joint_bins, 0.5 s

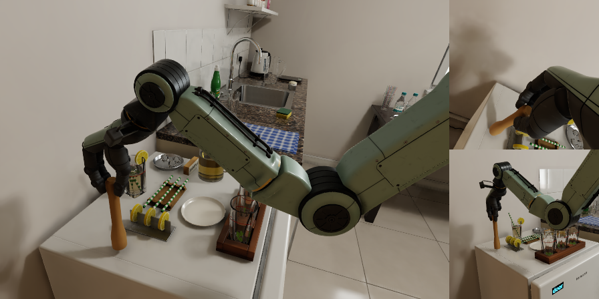R joints -9 31 96 -11 -91 15, 736 84 191, 0 0 -100, 98 -17 0, 15, tips 20 37 148, 31 70 150, 7 73 150, -13 49 71. Torso joints 714. Camera 407 459 527, 22 -87 -45, -95 -29 9

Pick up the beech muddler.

128 129 128 128 127 128 1 128 133 126 127 126 127 128 126 128 127 130 126 128
